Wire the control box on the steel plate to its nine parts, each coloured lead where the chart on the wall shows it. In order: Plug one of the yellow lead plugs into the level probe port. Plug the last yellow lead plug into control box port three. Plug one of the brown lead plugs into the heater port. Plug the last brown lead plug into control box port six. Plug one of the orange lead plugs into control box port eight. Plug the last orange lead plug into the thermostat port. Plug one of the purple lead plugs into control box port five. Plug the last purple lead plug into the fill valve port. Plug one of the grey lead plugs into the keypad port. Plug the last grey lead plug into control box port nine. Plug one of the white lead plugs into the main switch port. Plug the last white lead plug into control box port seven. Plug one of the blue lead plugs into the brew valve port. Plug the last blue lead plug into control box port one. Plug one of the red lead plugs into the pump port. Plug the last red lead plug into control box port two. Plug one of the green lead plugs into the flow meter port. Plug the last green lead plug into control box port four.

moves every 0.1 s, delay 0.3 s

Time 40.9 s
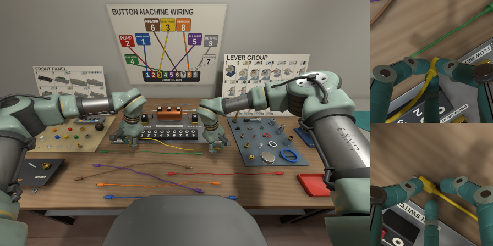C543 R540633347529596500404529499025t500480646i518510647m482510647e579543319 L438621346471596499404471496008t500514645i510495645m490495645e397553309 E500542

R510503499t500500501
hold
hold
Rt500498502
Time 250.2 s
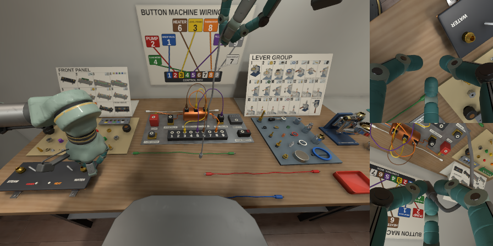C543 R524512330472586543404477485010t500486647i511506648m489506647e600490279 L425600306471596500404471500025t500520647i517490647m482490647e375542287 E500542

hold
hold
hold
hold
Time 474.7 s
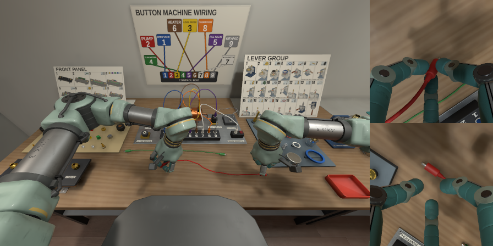C543 R580622316529596500404529500023t500480646i517510646m483510647e627555288 L480618316470596499404470500009t500515645i509494645m490494645e428557322 E500542

R503522495500501500500 Li486505492
R502518496
R500513498
R499510499
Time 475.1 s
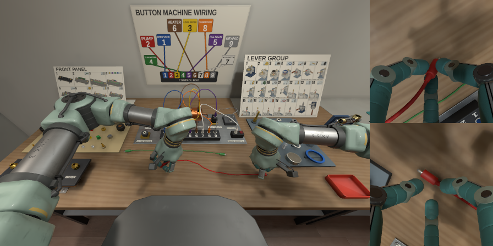C543 R581629315530596500404530501023t500480646i517510646m483510647e627558288 L480618316471596499404471500009t500515645i509494645m490493645e428557321 E500542

R501506499
R504503499 Li485505492
R507503499t500500501
R509503499
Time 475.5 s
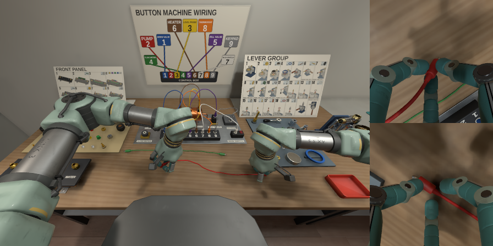C543 R582633314530596500404530502024t500480646i517510646m483510647e627562287 L480618316471596499404471500009t500515645i509494645m490493645e428557322 E500542

L500499499
R504501499m499500500 Lt500495497i485505491
Ri497498500m504498500
hold
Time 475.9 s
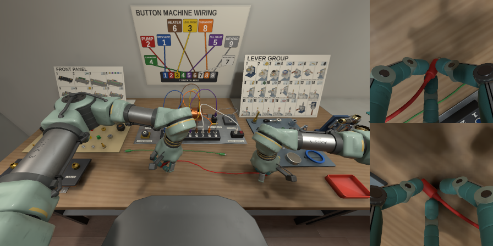C543 R584634314530595500405530501023t500480646i517510646m484510646e628562286 L480618316471596499404471500009t500515644i509494645m490493645e428557322 E500542

Lt500495498m516504492
Ri497498500m503498500
Ri497498500
Rt500500501i501500500m500499500
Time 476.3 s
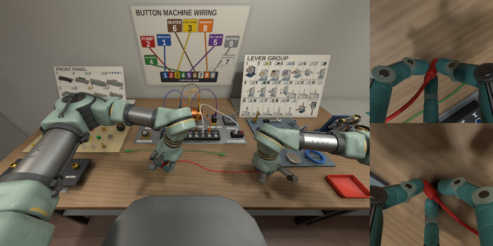C543 R584634315530596500404530501019t500481646i515509646m487508646e629562285 L480618316471596499404471500009t500515644i509494645m490493645e428557322 E500542

Rt500504499i496498498m504497498
Rt500505498i495497497m506496497 Lm516504491
Rm506497497
R500501498
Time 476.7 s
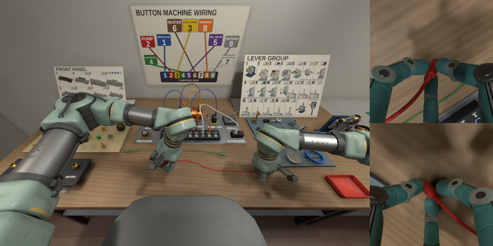C543 R585634314530595500405530501016t500481646i513508646m488507646e629562285 L480618316471596499404471500009t500515644i509494645m490493645e428557322 E500542

Rt500504498i495496497m506496496 Lt500496498i484505491
Rt500505498i493496496m507496496
R500498499t500506498i492495496m507495496
R500494499t500507497i491495495m508495495
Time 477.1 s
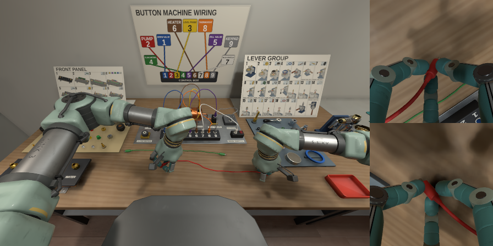C543 R585634314530595500405530501013t500483645i512507646m489507646e629562285 L480618316471596499404471500009t500515644i509494645m490493645e428557322 E500542

R497488499t500508497i491494495m509494494
R492481499i490494495m510494494 Lm516503491
R486469499t500507497i489494494m511494493 L495492501501500500500
R480454500t500507497i488494493m512494493 L488481503i484504491
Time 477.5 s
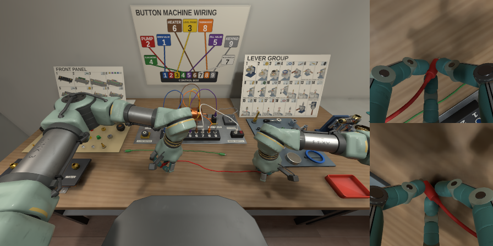C543 R585633314530595500405530501012t500483645i512507645m490506645e629562285 L480618316471596499404471500009t500515644i509494645m490493645e428557322 E500542

R473445501t500508497i488494493m513494493 L481470506502500500500
R465442504501500500500m513495493e476466527 L477464508503500500500
R458447507501500500500t500508496 L476463508
R453451510502499500500i487495493 L476462508503500500500
